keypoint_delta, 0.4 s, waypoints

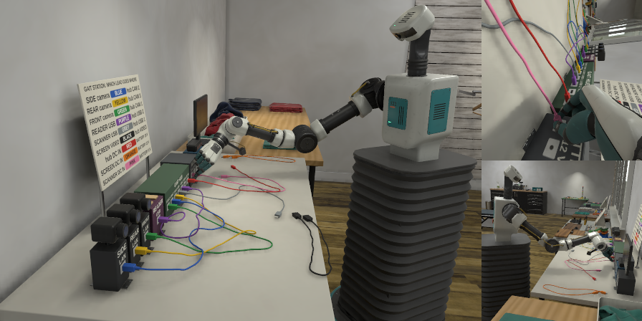R -159 473 1409, -66 75 0, 0 0 -100, 0, tips 16 40 123, 16 59 126, 7 45 63, -10 43 56, -22 42 51. Base. Camera 1325, 1 28 96, 100 -2 0

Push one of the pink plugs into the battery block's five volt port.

R500498499500501506500501497t500495500i499505500m500500500r500500500l500500500 B500500500
